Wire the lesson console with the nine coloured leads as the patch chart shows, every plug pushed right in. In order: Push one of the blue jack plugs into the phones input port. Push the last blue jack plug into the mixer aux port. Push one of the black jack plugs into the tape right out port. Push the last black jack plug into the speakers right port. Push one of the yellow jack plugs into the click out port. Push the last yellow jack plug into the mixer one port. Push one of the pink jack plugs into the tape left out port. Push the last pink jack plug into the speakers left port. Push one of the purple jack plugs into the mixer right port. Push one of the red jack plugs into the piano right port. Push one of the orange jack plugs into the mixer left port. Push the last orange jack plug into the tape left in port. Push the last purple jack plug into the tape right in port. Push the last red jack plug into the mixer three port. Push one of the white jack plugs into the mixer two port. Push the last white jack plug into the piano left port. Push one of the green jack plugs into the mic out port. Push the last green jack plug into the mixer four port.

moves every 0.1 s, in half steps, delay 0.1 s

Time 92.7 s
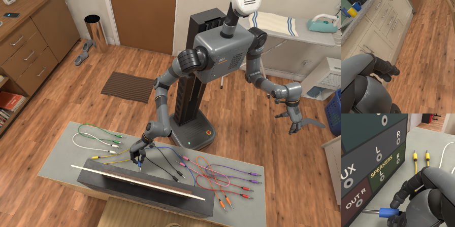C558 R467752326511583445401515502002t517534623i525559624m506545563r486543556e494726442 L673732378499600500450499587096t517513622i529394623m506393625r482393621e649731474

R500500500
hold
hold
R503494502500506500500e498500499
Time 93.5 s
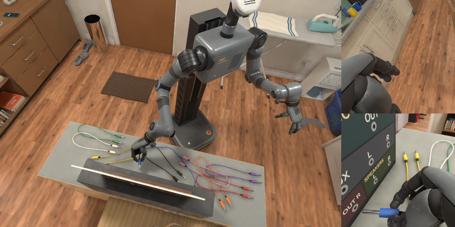C558 R468748328504583444402515515002t517534623i525559624m506545563r486543556e497728439 L673732378499600500450499587096t517513622i529394623m506393625r482393621e649731474

R514472511499534502500t502509497i499491497
R511478502500530500500t502511497i499489496e514512459
R505488489501526498500t503513496i499487495e509508453
R498498477500518500500t502509497i499490496
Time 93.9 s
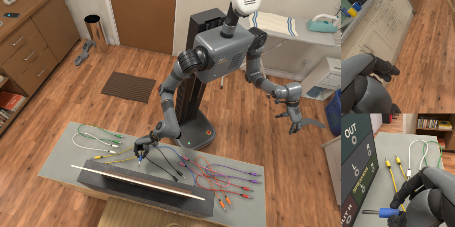C558 R470743330490582444409515538001t517534623i525559624m506545563r486543556e501731431 L673732378499600500450499587096t517513622i529394623m506393625r482393621e649731474

R495506471500510500500t502506498i499494498
R495508475
R496504483t503507498
R497502491
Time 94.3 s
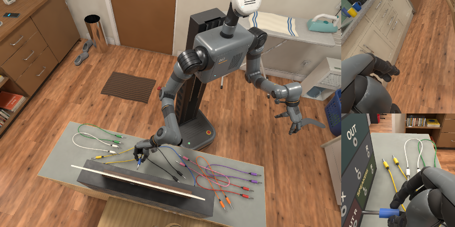C558 R469744324487583445411515544002t517534623i525559624m506545563r486543556e502731425 L673732378499600500450499587096t517513622i529394623m506393625r482393621e649731474

hold
R500500500
hold
hold
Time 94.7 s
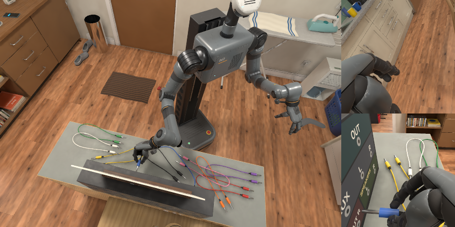C558 R468744323487583445411515544002t517534623i525559624m506545563r486543556e502731424 L673732378499600500450499587096t517513622i529394623m506393625r482393621e649731474

R499500494
R497500486503498499500
R497498479504498500500
R495498475503498499500
R495500478503498499500
